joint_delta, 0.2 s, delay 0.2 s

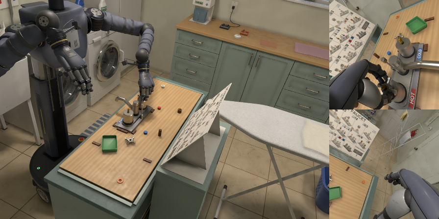R joints 83 57 -44 107 -110 103 -142, 529 -306 1258, 0 0 -100, 100 0 0, 96, tips 15 -12 123, 21 106 124, 4 106 125, -13 107 122, -28 104 102. L joints 68 57 -83 118 55 -53 32, 497 156 965, 0 0 -100, -81 58 0, 28, tips 15 -26 124, 24 -69 125, 6 -68 125, -10 -40 65, -21 -39 58. Torso joints 762. Base. Camera 1193 -857 1774, -39 72 -58, 83 55 12

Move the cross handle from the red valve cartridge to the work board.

R500500500500500500501500 L500501500501500500500483t500492498i499507499m500506498r500500496l501499496 B500500500
